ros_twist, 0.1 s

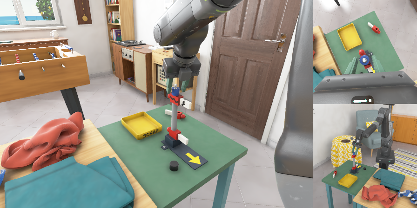R 482 -361 246, 30 -26 -92, -65 -76 0, 45. Base. Camera 183 185 493, 52 -73 -44, -82 -58 -1

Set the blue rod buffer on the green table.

twist: {linear: {x: -0.003, y: -0.002, z: -0.004}, angular: {x: 0.03, y: 0.01, z: -0.02}}
gripper: {position: 0.005}
cmd_vel: {linear: {x: 0.000, y: 0.000}, angular: {z: 0.00}}
